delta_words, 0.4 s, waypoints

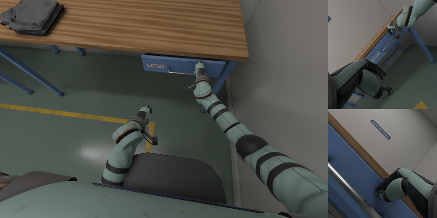R 161 558 512, 3 64 77, 2 -77 64, 0, tips 12 34 103, 19 40 105, 3 39 104. L -83 551 219, 4 98 20, -16 21 -96, 31, tips 12 -17 104, 17 -61 105, 3 -61 105. Base. Head 8 55. Camera 1301, -2 91 42, 100 2 0

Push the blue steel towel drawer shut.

R right 2 away 13 tipaway 0t500504499i500501500m500504501 L right 0t500500500i500500500m500501500 B500500500
